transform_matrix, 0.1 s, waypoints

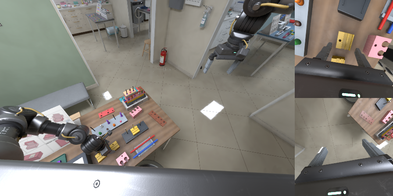R 561 -337 1315, 0 0 -100, 0 100 0, 110. L 275 271 864, 14 -15 -98, -73 -69 0, 73. Base. Camera 126 3 1621, 62 3 -78, 4 -100 0
right matrix: -1.000 0.000 -0.001 0.561 0.000 1.000 0.000 -0.337 0.001 0.000 -1.000 1.315; gripper: 0.110
left matrix: 0.671 -0.727 0.143 0.275 -0.712 -0.686 -0.147 0.271 0.205 -0.003 -0.979 0.864; gripper: 0.073
base: 0.000 0.000 0.000

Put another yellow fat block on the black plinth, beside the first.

right matrix: -1.000 0.000 0.000 0.560 0.000 1.000 0.000 -0.337 0.000 0.000 -1.000 1.315
left matrix: 0.665 -0.735 0.137 0.275 -0.718 -0.678 -0.157 0.271 0.208 0.006 -0.978 0.862
